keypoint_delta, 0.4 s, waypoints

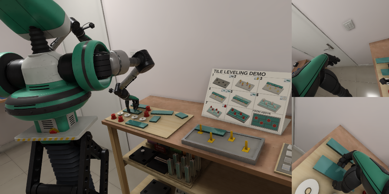R -167 538 1307, 1 100 2, 61 -2 79, 44, tips 14 13 124, 24 72 125, 6 73 124, -10 40 64, -21 39 58. L -381 117 1342, 0 100 0, -18 0 -98, 96, tips 15 12 123, 21 -106 124, 4 -106 125, -13 -107 122, -28 -104 102. Base. Camera 1412, -4 33 94, 99 13 0

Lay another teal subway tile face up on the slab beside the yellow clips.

R500486500511499514492499488t502523496i499489497m500492498r500500497l501500496 L500500501 B500500500
